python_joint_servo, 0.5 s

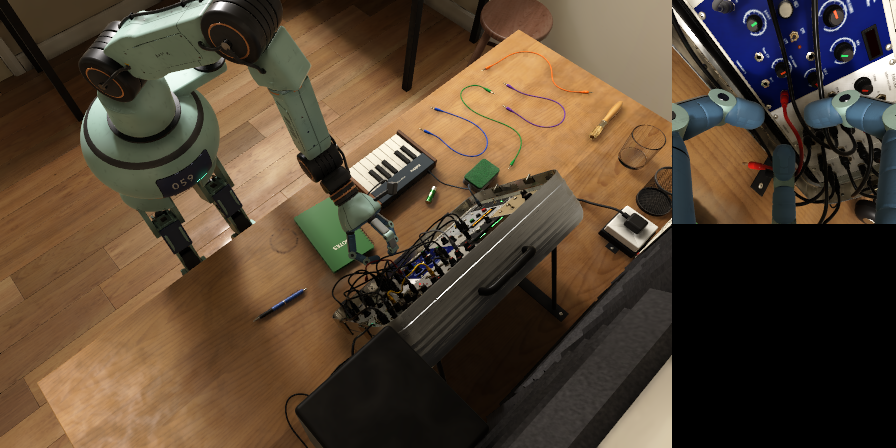R joints -27 47 116 -148 52 -130, 572 201 115, 86 0 -50, 26 -86 44, 34, tips 0 -24 132, 21 12 133, -22 13 133. Torso joints 292. Base. Camera 880 -187 1099, -39 31 -87, 66 75 -3
arm.servo_j([-0.476, 0.821, 2.023, -2.581, 0.901, -2.273])
arm.gripper.move(0.034)
arm.move_thumb(0.000, -0.024, 0.132)
arm.move_index(0.021, 0.012, 0.133)
arm.move_middle(-0.022, 0.013, 0.133)
torso.move(0.292)
base.move(0.000, 0.000, 0.000)

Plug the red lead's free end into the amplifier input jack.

arm.servo_j([-0.530, 0.726, 2.174, -2.540, 0.956, -2.250])
arm.gripper.move(0.031)
arm.move_thumb(0.000, -0.024, 0.133)
arm.move_index(0.020, 0.012, 0.132)
arm.move_middle(-0.021, 0.012, 0.133)
